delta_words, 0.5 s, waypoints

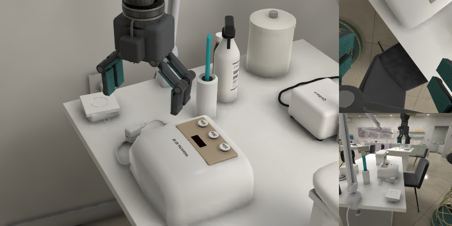R -39 517 757, 0 100 0, 90 0 -44, 112. Camera 824, 0 59 81, 100 0 0

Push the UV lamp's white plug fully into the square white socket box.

R left 6 down 16 away 36 cw 2
